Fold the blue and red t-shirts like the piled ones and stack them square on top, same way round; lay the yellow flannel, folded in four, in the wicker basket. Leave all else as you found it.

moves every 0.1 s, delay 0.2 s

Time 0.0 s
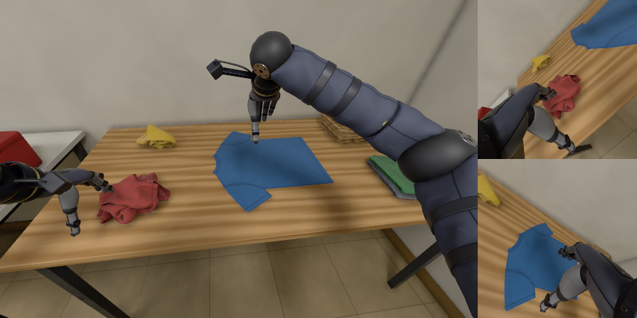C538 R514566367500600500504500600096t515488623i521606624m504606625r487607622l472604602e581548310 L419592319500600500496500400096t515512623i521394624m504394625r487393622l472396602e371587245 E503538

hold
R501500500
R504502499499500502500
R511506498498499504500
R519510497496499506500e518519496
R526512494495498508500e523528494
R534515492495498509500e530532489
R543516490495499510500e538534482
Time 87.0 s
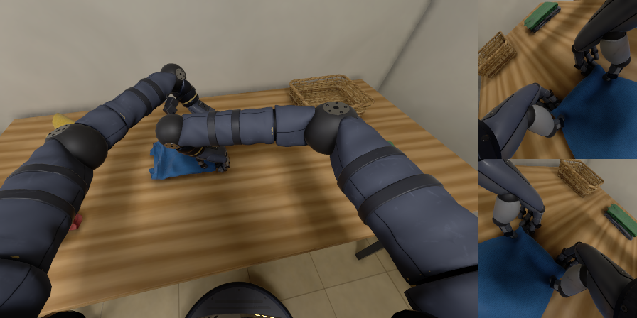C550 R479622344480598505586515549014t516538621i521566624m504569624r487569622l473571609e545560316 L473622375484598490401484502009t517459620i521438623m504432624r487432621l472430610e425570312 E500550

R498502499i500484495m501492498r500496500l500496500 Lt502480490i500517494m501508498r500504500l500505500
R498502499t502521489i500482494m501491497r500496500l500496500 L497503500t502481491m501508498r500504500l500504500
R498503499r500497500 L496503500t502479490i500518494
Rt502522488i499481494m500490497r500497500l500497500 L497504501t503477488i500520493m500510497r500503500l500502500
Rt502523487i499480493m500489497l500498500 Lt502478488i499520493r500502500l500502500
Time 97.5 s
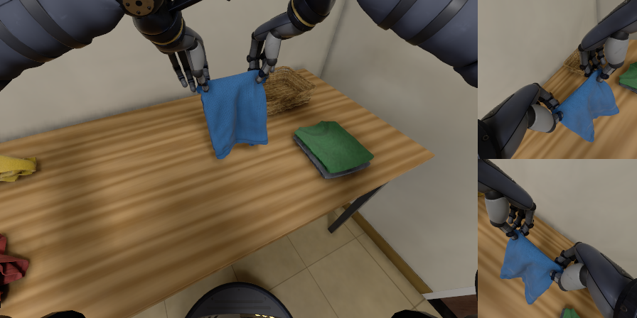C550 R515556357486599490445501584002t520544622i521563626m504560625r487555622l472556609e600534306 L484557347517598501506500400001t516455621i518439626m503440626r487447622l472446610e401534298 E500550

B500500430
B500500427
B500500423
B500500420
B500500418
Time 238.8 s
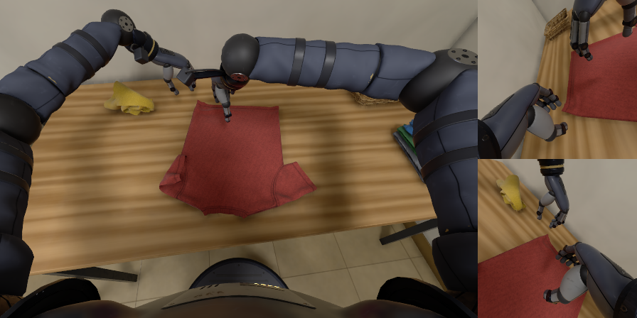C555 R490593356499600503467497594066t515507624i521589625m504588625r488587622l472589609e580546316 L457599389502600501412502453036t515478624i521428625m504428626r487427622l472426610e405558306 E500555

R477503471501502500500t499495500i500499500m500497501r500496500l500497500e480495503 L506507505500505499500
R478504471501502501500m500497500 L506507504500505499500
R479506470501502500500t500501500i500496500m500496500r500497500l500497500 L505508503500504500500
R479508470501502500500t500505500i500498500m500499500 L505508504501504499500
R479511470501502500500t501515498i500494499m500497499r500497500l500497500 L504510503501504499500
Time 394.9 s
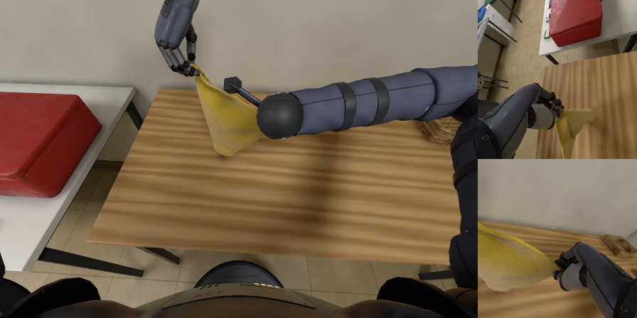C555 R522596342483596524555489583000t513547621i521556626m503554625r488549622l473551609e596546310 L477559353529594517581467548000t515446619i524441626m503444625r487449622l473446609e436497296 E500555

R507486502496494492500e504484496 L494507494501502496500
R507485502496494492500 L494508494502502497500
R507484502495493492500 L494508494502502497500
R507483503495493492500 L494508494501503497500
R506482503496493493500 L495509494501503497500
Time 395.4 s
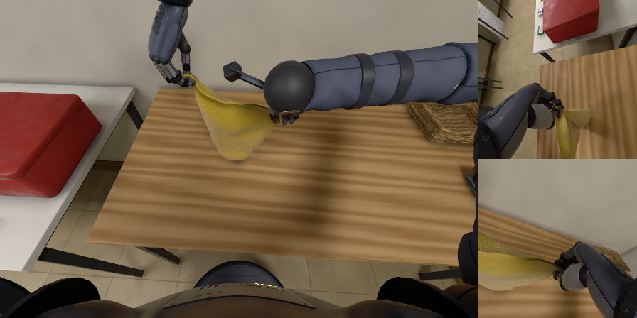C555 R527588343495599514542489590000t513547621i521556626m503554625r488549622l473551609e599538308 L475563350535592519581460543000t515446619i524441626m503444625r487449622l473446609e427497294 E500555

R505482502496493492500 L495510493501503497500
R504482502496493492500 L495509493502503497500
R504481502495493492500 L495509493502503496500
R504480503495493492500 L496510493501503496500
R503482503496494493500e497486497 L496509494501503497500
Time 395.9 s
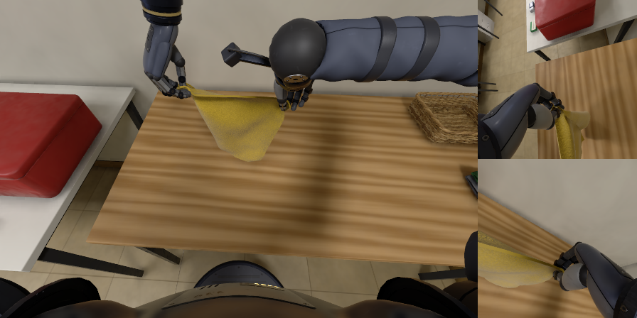C555 R530579344508599506529492595000t513546621i521556626m503554625r488549622l473551609e599532306 L472568346542589520580454538000t515446619i524441626m503444624r487449622l473446609e420498291 E500555

R501487502497496495500 L497507495501503498500
R501492501498497497500 L498504496
hold
hold
hold
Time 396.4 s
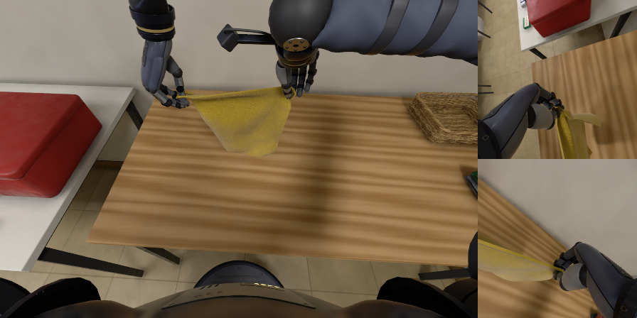C555 R531571345517598501519495598000t513546621i521556626m503554625r488549622l473551609e598526305 L471571344546586519580450533000t515446619i524441626m503444624r487449622l473446609e414499290 E500555

hold
hold
hold
hold
hold
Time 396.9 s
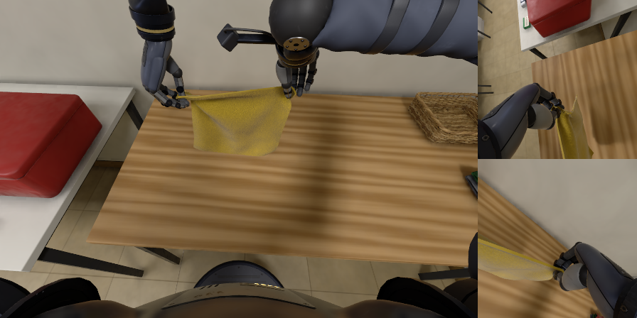C555 R531571345518598501519495598000t513546621i521556626m503554625r488549622l473551609e598526305 L471571344546586519580450533000t515446619i524441626m503444624r487449622l473446609e414499290 E500555

hold
hold
hold
hold
hold
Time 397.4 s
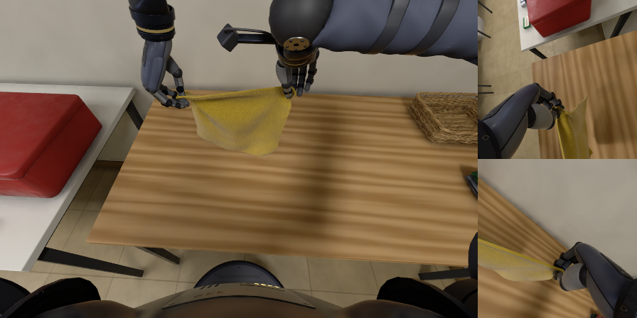C555 R531571345517598501519495598000t513546621i521556626m503554625r488549622l473551609e598526305 L471571344546586519580450533000t515446619i524441626m503444624r487449622l473446609e414499290 E500555

hold
hold
hold
hold
hold
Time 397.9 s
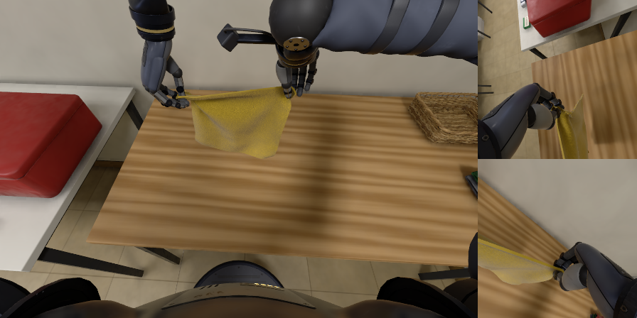C555 R531571345517598501519495598000t513546621i521556626m503554625r488549622l473551609e598526305 L471571344546586519580450533000t515446619i524441626m503444624r487449622l473446609e414499290 E500555

hold
hold
hold
hold
hold
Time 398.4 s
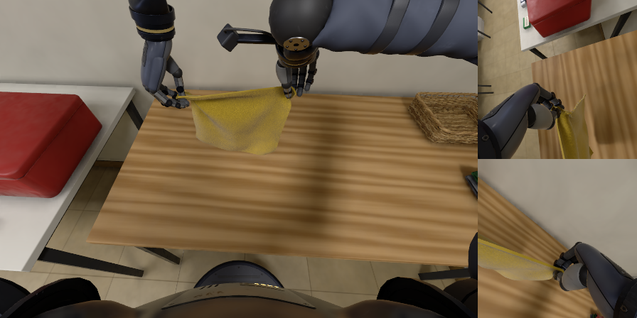C555 R531571345517598501519495598000t513546621i521556626m503554625r488549622l473551609e598526305 L471571344546586519580450533000t515446619i524441626m503444624r487449622l473446609e414499290 E500555

hold
hold
hold
hold
hold
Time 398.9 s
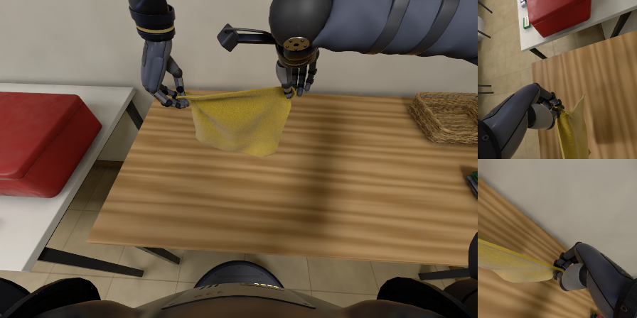C555 R531571345517598501519495598000t513546621i521556626m503554625r488549622l473551609e598526305 L471571344546586519580450533000t515446619i524441626m503444624r487449622l473446609e414499290 E500555

hold
hold
hold
hold
hold
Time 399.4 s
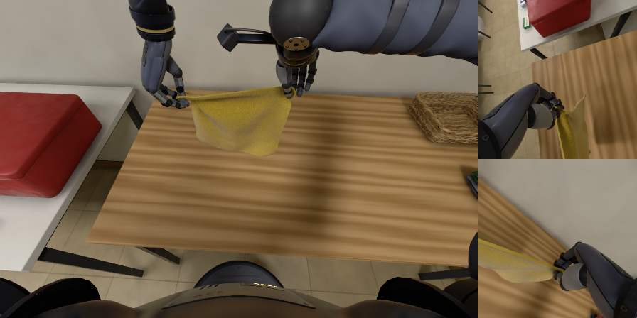C555 R531571345517598501519495598000t513546621i521556626m503554625r488549622l473551609e598526305 L471571344546586519580450533000t515446619i524441626m503444624r487449622l473446609e414499290 E500555

hold
hold
hold
hold
hold
hold
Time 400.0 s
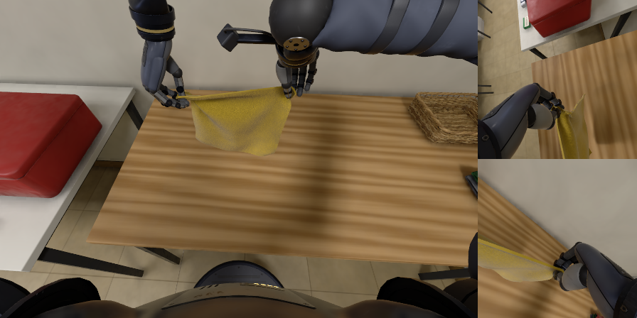C555 R531571345517598501519495598000t513546621i521556626m503554625r488549622l473551609e598526305 L471571344546586519580450533000t515446619i524441626m503444624r487449622l473446609e414499290 E500555

hold
R501501491498500501500 L499500491500501500500e498495495
R501502481495500502500 L500501481500502500500
R502503474492499503500 L500502474500502501500
R502505473491499504500 L500504472500503501500
R501508479492499503500 L499506478500504500500
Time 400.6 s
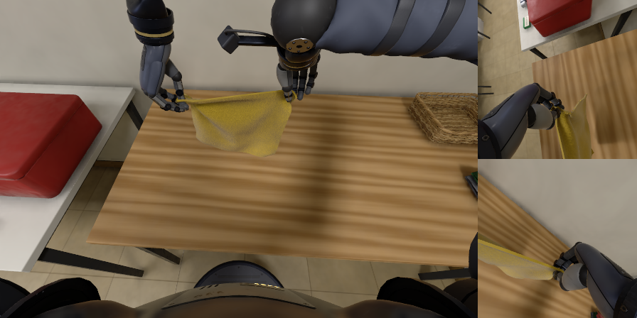C555 R531572341516599498519499598000t513546621i521556626m503554625r488549622l473551609e599526304 L471572340547586519580450532000t515446619i524441626m503444624r487449622l473446609e413498287 E500555

R501511487492500503500 L499510486499504500500
R501517495493500502500 L499516495499504502500
R501522502495500501500 L499522502499504503500
R501522507 L500521507499503504500
R501518511 L500517511499502504500
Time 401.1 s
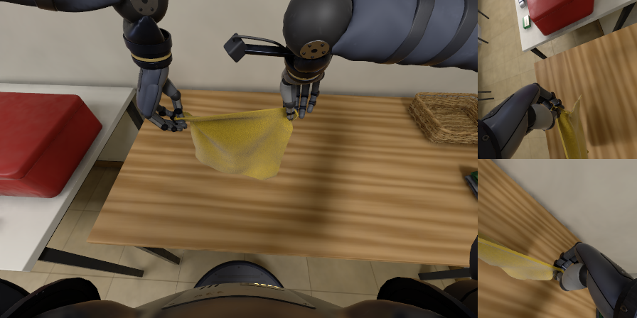C555 R531577331512598484517514598000t513546621i521556626m503554625r488549622l473551609e602530304 L472577331547587516583451527000t515446619i524441626m503444624r487449622l473446609e410498286 E500555

R501514516e499506502 L499512517499502503500e513505512
R501511521e498504502 L499510522499502502500
R501508526 L499508526499501502500
R501508528502500500500 L499507528499501502500
R501509529 L499507528500501502500
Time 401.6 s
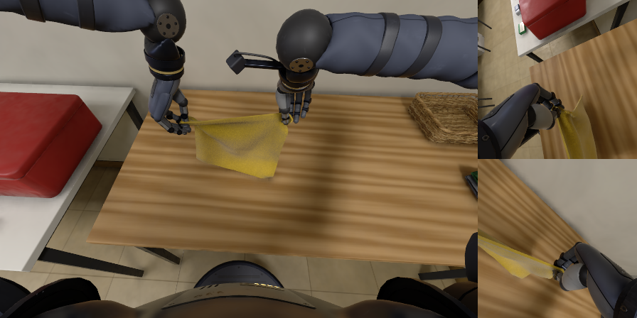C555 R531585338511598482516516597000t513546621i521556626m503554625r488549622l473551609e601534306 L472585338543589512586455524000t515446619i524441626m503444624r487449622l473446609e415501293 E500555

R501509527502501500500 L500509527500501502500
R501510525503501500500 L499510525500502502500
R501512523503500500500 L499511524500502503500
R501513522503500500500 L499512523500502503500
R501514522504501499500e494504504 L500513523500503502500
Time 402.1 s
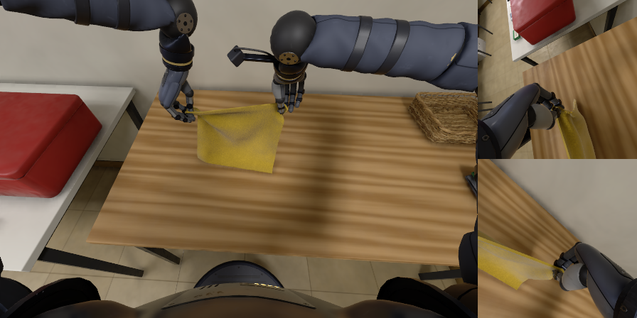C555 R531590353512598485516513598000t513546621i521556626m503554625r488549622l473551609e598537308 L471590352541591510588458522000t515446619i524441626m503444624r487449622l473446609e421508300 E500555

R501515522504501499500 L499514523500503502500e508520514
R501515521504501500500 L498515522500503502500e508521513
R501516520504500500500 L498515521500502502500e510519512
R502517519504500500500 L500515520500502502500e510520511
R502517519504500500500 L500516519500503502500e508523511
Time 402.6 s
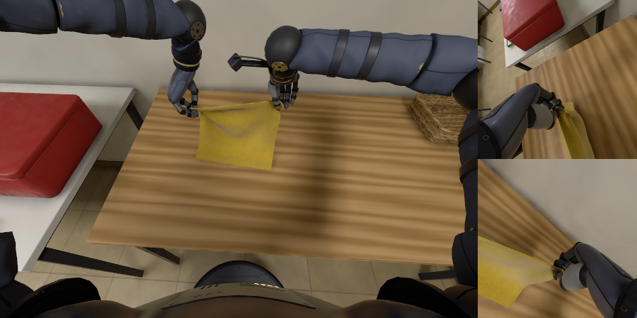C555 R531597364513599490517508598000t513546621i521556626m503554625r488549622l473551609e595541310 L471597364538592507590461518000t515446619i524441626m503444624r487449622l473446609e427517307 E500555

R502518518504501499500 L499517519500503502500e509523510
R501518518505501499500 L499518519500502502500e509524509
R501519517505500499500 L498519518500502502500e509526509
R502521517504500500500 L499519517501503502500e508527508
R501520515504501500500 L499519516e508526507
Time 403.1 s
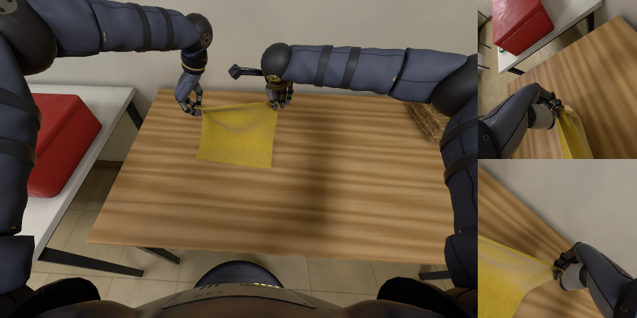C555 R531606374514599497517501599000t513546621i521556626m503554625r488549622l473551609e591546313 L471606374535593505592464515000t515447619i524441626m503444624r487449622l473446609e433529313 E500555

R501517512504501500500 L498516513500502501500e508519504
R502512508 L498511509e508512503
R502507504 L498506504e504505501
R502502501501500500500 L499501501e500502500
hold
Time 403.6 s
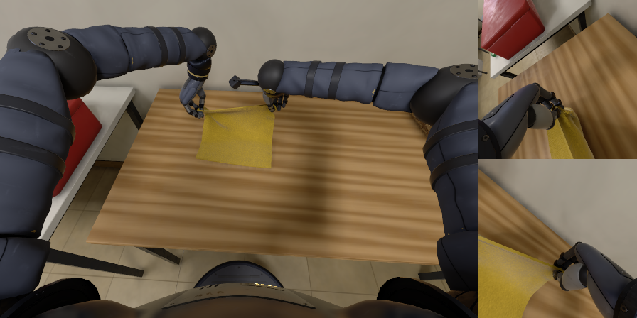C555 R531615382514599502517495598000t513546621i521556626m503554625r488549622l473551609e588551314 L471615381534594503593466511000t515447619i524441626m503444624r487449622l473446609e437540316 E500555

hold
hold
L498500500500500501500
hold
hold
hold
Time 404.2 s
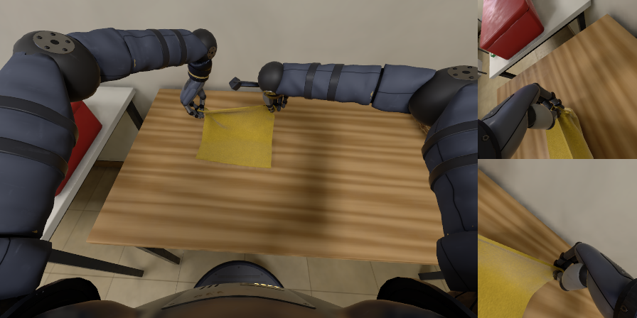C555 R531615382515599503516494599000t513546621i521556626m503554625r488549622l473551609e588551314 L471615381534594504593466510000t515447619i524441626m503444624r487449622l473446609e437541316 E500555

R502501495501502500500 L499501498500500500500
R502503490502503500500 L499502495500501500500
R502505486503503501500 L498504492500502499500
R501505482504503501500 L498505490500503499500
R501506481504504501500 L498506489500503499500
R501508481504504501500 L498506488500502499500
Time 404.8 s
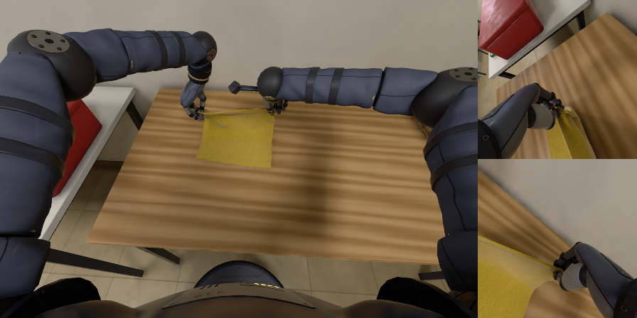C555 R531616379514599505519492598000t513546621i521556626m503554625r488549622l473551609e589552313 L471616380535594503593465509000t515447619i524441626m503444624r487449622l473446609e435540316 E500555

R501509481504502500500 L498507488500502499500
R501508481504501500500 L497507488500503499500
R500509482503501500500e502503499 L497508488500503499500
R499510482503501500500 L497508488500503498500
R498510482504501499500 L496509488500504498500
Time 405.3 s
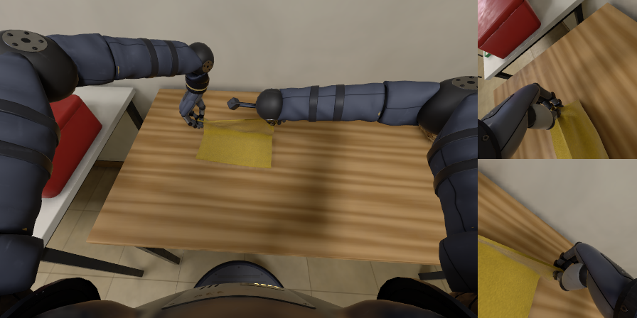C555 R531620369514598512523485596000t513546621i521556626m503554625r488549622l473551609e592555312 L471620373537593502593463504000t515447619i524441626m503444624r487449622l473446609e429540315 E500555

R499512482504501499500 L496510488500503498500e488498496
R499513482504500499500 L496511487500502498500
R499513483504500499500 L496510487500502498500
R499513484504500499500 L496511487
R498513484504500499500 L496512488500501499500
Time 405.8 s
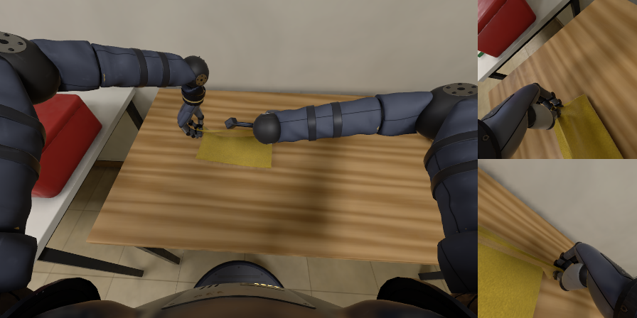C555 R530625360515597519523478595000t513546621i521556626m503554625r488549622l473551609e592558312 L470625367541591500591459499000t515447619i524441626m503444624r487449622l473446609e423540313 E500555

R499514484504501499500 L496513488500500499500
R500515484504501500500 L496514488500500499500
R500515486504500500500e495510500 L496514488499500498500
R499516486505500499500e493510501 L497515488
R499516487505500499500 L496515489500500499500
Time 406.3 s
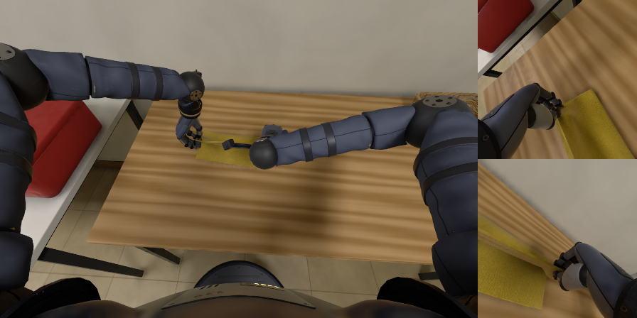C555 R529632353517595526523471593000t513546621i521556626m503554625r488549622l473551609e590564312 L469631360543590500590457498000t515447619i524441626m503444624r487449622l473446609e418542312 E500555

R499517488504501499500 L496514491500500499500
R500514491504501499500 L497511493500500499500
R500510493 L498508495
R501506496 L498505498
R501502498501500500500
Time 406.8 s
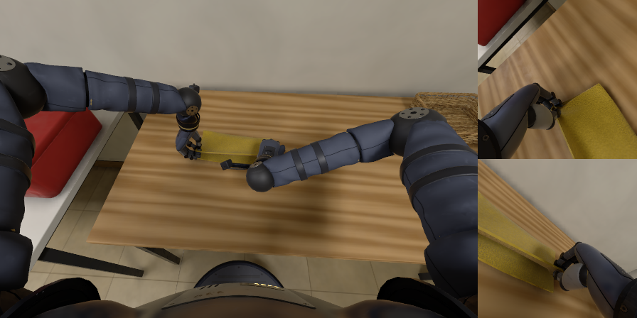C555 R528640347519592533522463590000t513547621i521556626m503554625r488549622l473551609e586570312 L468639355546589499589454498000t515447619i524441626m503444624r487449622l473446609e415545311 E500555

L498500500
hold
R501501499t507531482 Lt505476485i496525489
R501501498500500501500t506522489i499482492m502492497r500502500l500502500 L498500500500500502500t504485491i496520492m501507497r500499500l500499500
R501501496499500501500t503504499i500494497m501499499r500506500l499506500 L498499500500500504500t501503501i497509497m501501500r500494500l500495500
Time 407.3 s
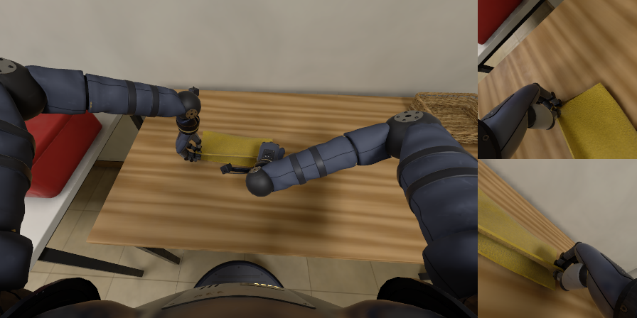C555 R528641346520592534522462590000t513547621i521556626m503554625r488549622l473551609e586571312 L468640354547589499588453498000t515447619i524441626m503444624r487449622l473446609e414546311 E500555

R501501495t502490502i499502499m501504500r500508500l500507500 L497499500500500505500t501517505i498502499m501497501r500492500l500494500
R501501495499500501500t501488503r500508500l499507500 L497499499500500505500t501520505i498500499m502496501r500493500l500493500
R500501495499500501500t501484503i498505499m500506500r500508500l500508500 L497500499500500505500t500524505i498499498m502493501r500494500l500494500
R499501496499500501500i499505500 L498499500500500505500t500516502i499500498r500497500
R499500496499500501500t500494500i499507500m500508500r500505500l501506500 L498499500500500505500t500507501i500496500m500495500r500496500l500496500
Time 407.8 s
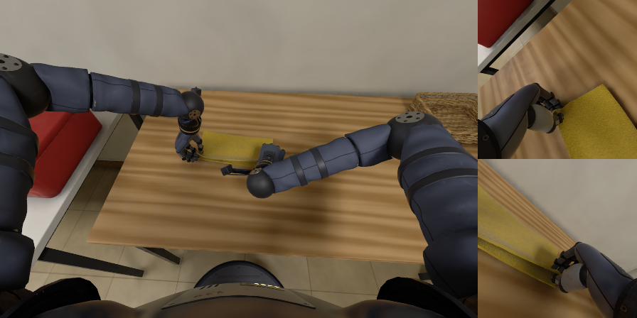C555 R528641344519593533522463591006t515537624i521558625m504558625r488558621l472559609e586572312 L467640354541591499591459498007t515462623i521440626m504441625r487441622l473439609e416545311 E500555

R500500496498500501500t500496500i499506500m500507500r500504500l501504500 L498499500500500505500i500496501m499496500r500496500l500496500
R500500496t499495500i500506500m500507500r500504500l500504500 L498500500500500505500i500495501m499496500r500495500l500495500
R500500497499500500500t499493500i500506500m500507500r500505500l500505500 L498500500500500505500t500501500i500496500m500497500r500495500l500496500
R499500497498500500500t499492500m500506501e499498501 L497500500500500505500t500502500i500496500m500497500l500496500
R499500497e499498501 L497500500500500504500
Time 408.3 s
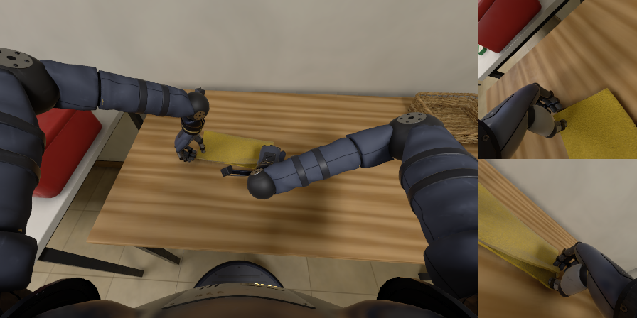C555 R528641342518594531522466591025t515529624i520569625m504568625r488566621l472567609e587572311 L465640354532595499595468498024t515473625i521435626m504434626r487434622l473432609e420545313 E500555

Rt500499500i500502500m500503500r500498500l500498500e499498501
R500501499t501511498i500495499m500498499
Rt502523494i500488498m500493498
Rt504533487i500481495m500489497
Rt504528487i500484495m500491497
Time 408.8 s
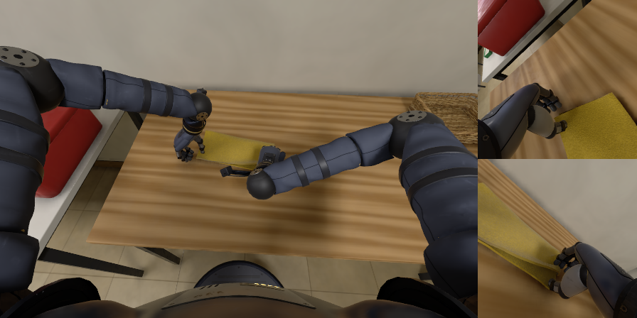C555 R528641341518594529522468592026t515530623i520570625m504572625r488567621l472568609e587571312 L464640354528596499596472498028t515474625i521432626m504432626r487432622l473429609e422544313 E500555

Rt501510496i500493498m500495499r500498500l500498500
Rt500503500i500495499m500499501r500497500l500497500
Rt500498502i500497500m500501502r500497500l500497500 Lt500499500i500501500m500501500r500501500l500501500
R500495498498500501500t500495503i500498500r500499500l500499500 L497496500500501502500t500502500i500498500m500498500r500497500l500498500e497501499
R500488496496500501500t499490504i500499500m500501501 L492490501501502504500t500499500i500501500m500501500r500501500l500501500e493502498
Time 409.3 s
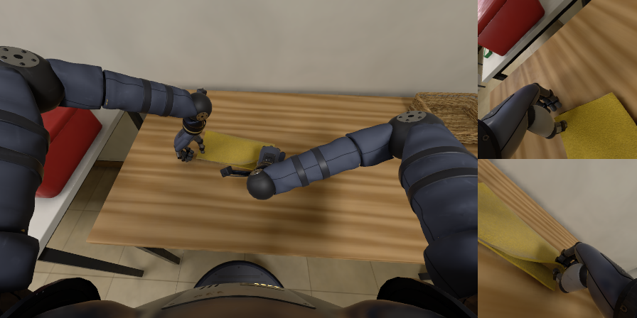C555 R528641341518594529522467592000t517549618i521562624m504563623r488564621l472566609e587571312 L464640354528596499596472498028t515474625i521432626m504432626r487432622l473429609e422544313 E500555

R501482496495500501500t499478505i500508501m500508501r500508500l500508500 L488484501501504506500t500504500i500497500m500497500r500496500l500497500e492497497
R503481497495498502500t499481504i500507501m500506501r500506500l500506500 L485479501501507506500t500500499i501500500m500500499r500501500l500501500
R505483499495495504500t499483502i500509501m500507501r500508500l500508500 L484478500501510506500t500503500i500497500m500497500r500497500l500497500
R506485501496493504500t500495500i500502500m500501500r500501500l500501500 L484479499501513505500t500502500
R507487502496490504500t500494500i500504500m500504500r500504500l500504500 L485481497500515504500
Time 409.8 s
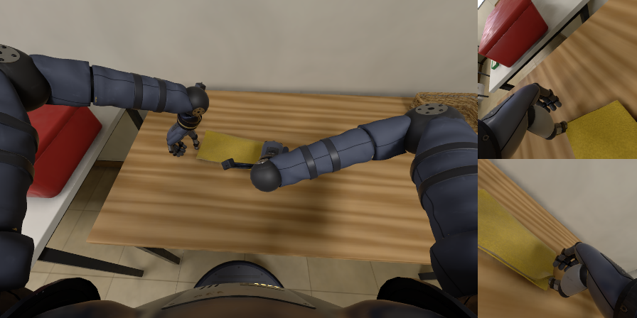C555 R528634340514596522521475595026t515527624i521568625m504569625r488569621l472571609e591567311 L459632354519598498597481489031t515476625i521430626m504431625r487430622l472428609e418542312 E500555

R508489503497487503500t500499500i500500501m501500500r499500500l501500500 L485482496500516503500t500500499i500501500m500501500r501500500l500501500e479493489
R508490504497484503500t500496500i500503500m500503500r500503500l500503500 L486483496501517503500t500501500i500499500m500499500r500499500l500499500e475497487
R509491505497483503500t500499500i500501500m500501500r500501500l500501500 L487483496501518502500t500501500e477493486
R509492505497482503500t500498500i500502500m500502500r500502500l500502500 L487484496501519502500e479488485
R509494505497482502500 L487485495501519502500e480488484
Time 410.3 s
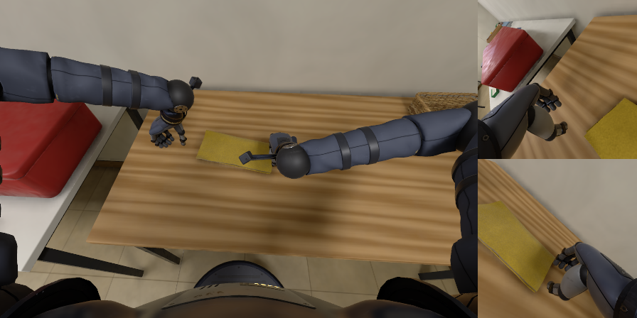C555 R532628341504598518500482598037t515521624i521572626m504573625r487573621l472575609e605559305 L450623352512599495591487461035t515478624i521429626m504429626r488428622l472426609e408537306 E500555

R509495506498482502500i500501500l500501500 L488485495501518502500e481489484
R508497506498483502500 L488486496501517502500e479495483
R507498506499484501500 L488486496501516502500e477502482
R507499506499484500500 L488487497502515501500e477504481
R507499507499485500500 L487487497502514501500
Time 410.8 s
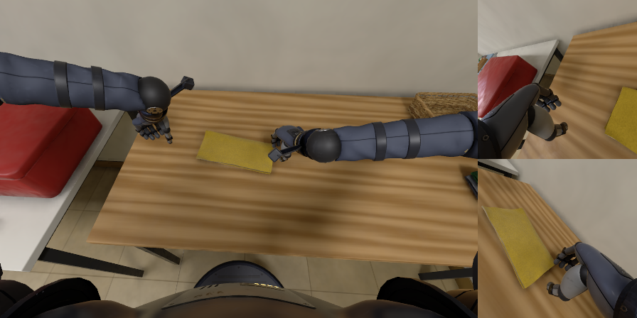C555 R536626344495599513469486594039t515520624i521574625m504574625r487574621l472576609e618551295 L443615350506600494573491432036t515478625i521428626m504428626r487427622l472425609e397531298 E500555

R506500506498485500500 L488487497501514501500
R506500506498485500500 L489488498501514501500
R506500507499484500500 L489488498502515501500
R506500508499484499500e496484502 L489488498502515501500
R505500507498483499500e491480506 L489489497501515501500e482508478
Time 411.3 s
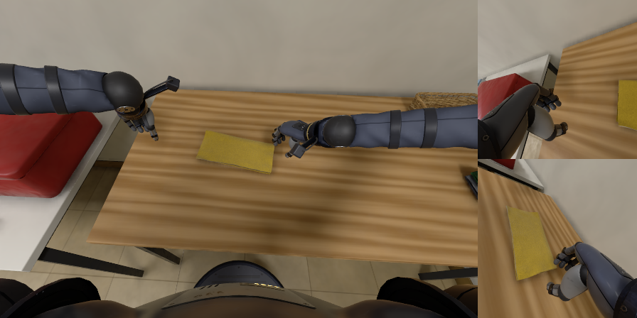C555 R539626347493599509443489581039t515520624i521574625m504574625r487574621l472576609e621545291 L437608349502600496552495415036t515478625i521428626m504428626r487427622l472425609e386532287 E500555

R504500505498484499500e485475509 L490491498501513501500e484511481
R503499506499488499500e483473510 L492494498501510500500
R504500507500491498500 L494494499501508500500
R504500506500491499500e496498503 L494494499501508500500
R504500506499488499500e510524497 L494493499501510500500
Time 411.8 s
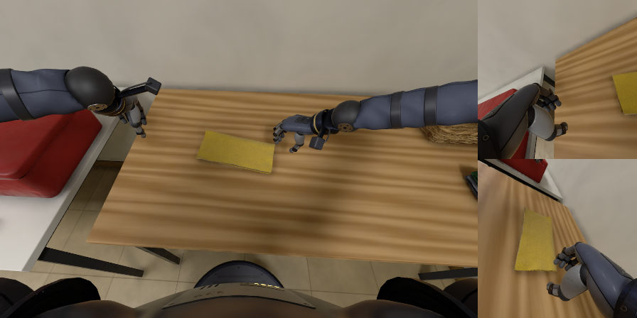C555 R542625351493600504423492563039t515520624i521574625m504574625r487574621l472576609e616534294 L432603348500600498531498405036t515478625i521428626m504428626r487427622l472425609e378535276 E500555

R504500507499485498500e514536495 L492492498502512500500
R505500506499486498500e509529497 L493493498502511500500
R503499504500489499500e504518499 L494495499501508500500
R501499502500494500500e501507500 L497497500500505500500
R500501501
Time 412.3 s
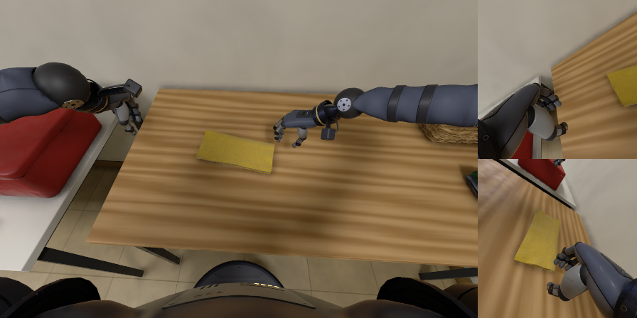C555 R544625354495600502411495545039t515520624i521574625m504574625r487574621l472576609e618543294 L428599347500600500513500401036t515478625i521428626m504428626r487427622l472425609e373537268 E500555

hold
hold
R493504496501496501500
R486508493501493501500t500501500i500499500r500499500l500499500
R481513491501490502500t500505500i500497500m500499500
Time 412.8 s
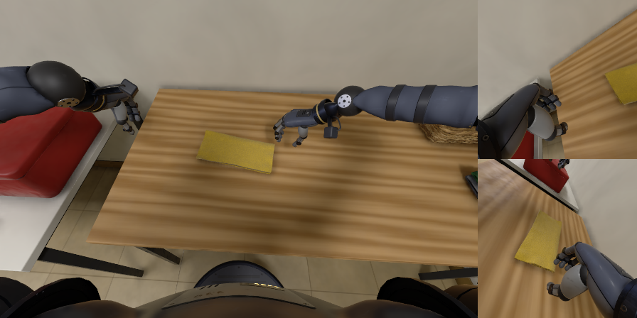C555 R544625355495600502409494541039t515520624i521574625m504574625r487574621l472576609e618545294 L428599347500600500510500400036t515478625i521428626m504428626r487427622l472425609e372537267 E500555

R479515490501489503500t500501500i500498500m500498500
R481516491501490503500t500506499i500497499r500499500l500499500
R485515493501492502500t500499500i500501500
R490515496i500501500
R494514499
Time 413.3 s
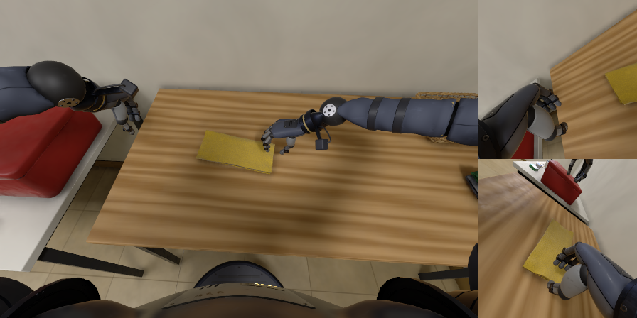C555 R534633350490599502403490524033t515524624i521571625m504572625r487573621l472575609e616553297 L428599347500600500510500400036t515478625i521428626m504428626r487427622l472425609e372537267 E500555

R497513500
R498512501t500499500
R499510500
R500506500e497502502
Re499499501
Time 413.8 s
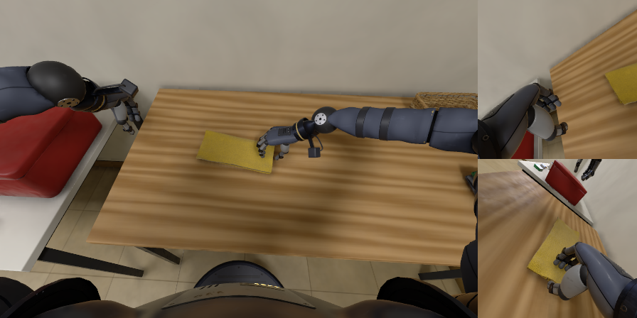C555 R531640350490599502403489522036t515522624i521572625m504572625r487573621l472575609e613559299 L428599347500600500510500400036t515478625i521428626m504428626r487427622l472425609e372537267 E500555

R500501500
hold
hold
hold
hold
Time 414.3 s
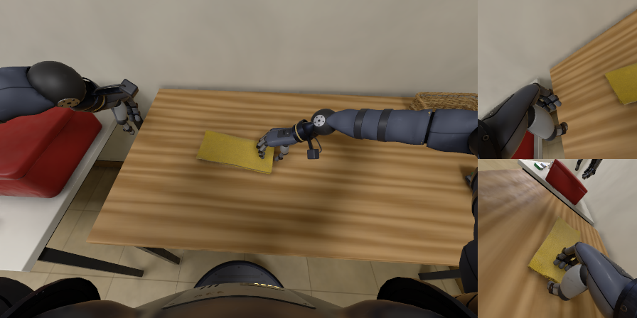C555 R531641350490599503403489522036t515521624i521572625m504572625r487573621l472575609e612559300 L428599347500600500510500400036t515478625i521428626m504428626r487427622l472425609e372537267 E500555

R500502499
R500506500
R500507500
R499505500
hold
R500503500
R501502500m500501500
